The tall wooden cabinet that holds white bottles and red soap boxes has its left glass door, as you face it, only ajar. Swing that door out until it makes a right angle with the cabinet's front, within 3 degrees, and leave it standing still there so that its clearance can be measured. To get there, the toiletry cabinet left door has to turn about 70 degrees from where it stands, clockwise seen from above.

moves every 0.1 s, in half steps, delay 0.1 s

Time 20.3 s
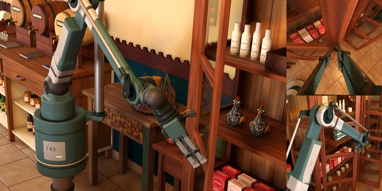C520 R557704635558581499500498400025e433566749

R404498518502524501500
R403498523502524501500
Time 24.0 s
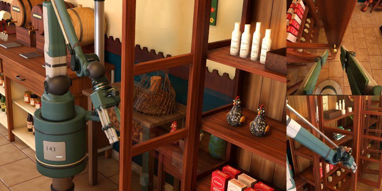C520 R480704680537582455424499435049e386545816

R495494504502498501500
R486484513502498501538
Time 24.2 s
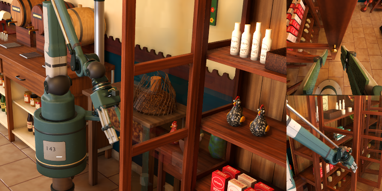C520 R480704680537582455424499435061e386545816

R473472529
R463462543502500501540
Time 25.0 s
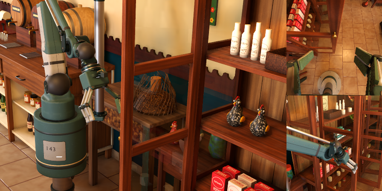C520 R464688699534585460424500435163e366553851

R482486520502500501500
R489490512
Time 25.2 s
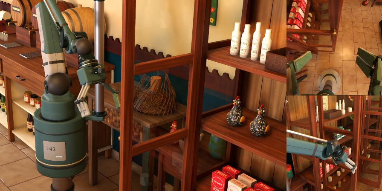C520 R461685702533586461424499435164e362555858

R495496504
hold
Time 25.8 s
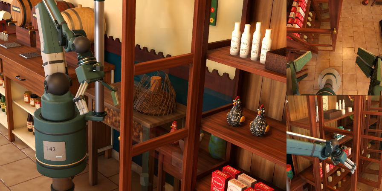C520 R459684704533586461424500435164e361557861

hold
hold
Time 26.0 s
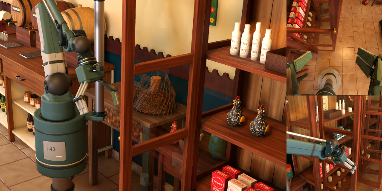C520 R459684704533586461424500435164e361557861

hold
hold
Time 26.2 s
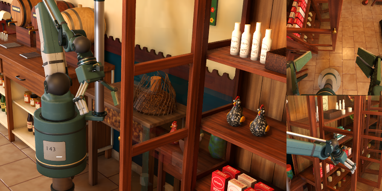C520 R459684704533586461424500435164e361557861

hold
hold
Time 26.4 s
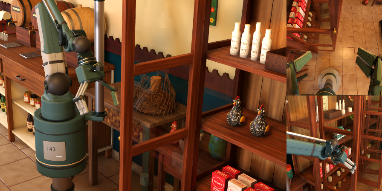C520 R459684704533586461424500435164e361557861

hold
hold
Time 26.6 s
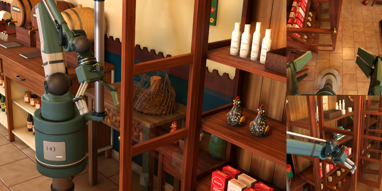C520 R459684704533586461424500435164e361557861

hold
hold
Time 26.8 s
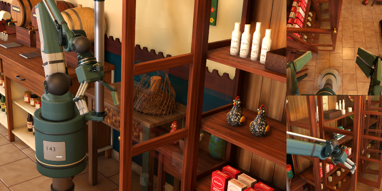C520 R459684704533586461424500435164e361557861

done
